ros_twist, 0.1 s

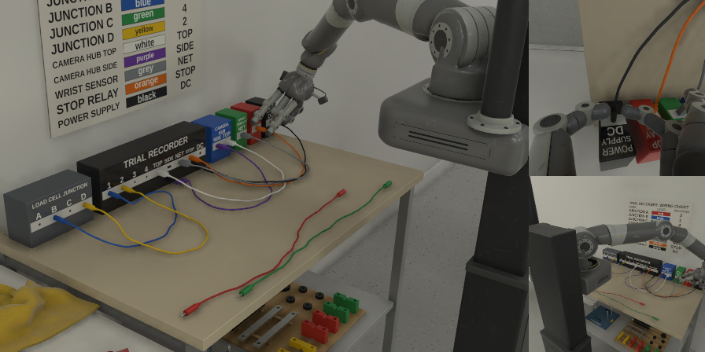R 739 -389 52, 33 19 -92, -6 98 18, 16, tips 0 -22 158, 30 113 166, 0 17 160, -30 113 166. Base. Camera -388 1323 761, 52 -76 -40, -82 -58 3

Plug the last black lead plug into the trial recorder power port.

twist: {linear: {x: -0.033, y: -0.002, z: 0.056}, angular: {x: 0.00, y: 0.00, z: 0.00}}
gripper: {position: 0.014}
thumb: {thumb_x: 0.000, thumb_y: 0.000, thumb_z: 0.000}
index: {index_x: 0.000, index_y: 0.011, index_z: -0.014}
middle: {middle_x: 0.000, middle_y: 0.000, middle_z: 0.000}
ring: {ring_x: 0.000, ring_y: 0.011, ring_z: -0.014}
cmd_vel: {linear: {x: 0.000, y: 0.000}, angular: {z: 0.00}}
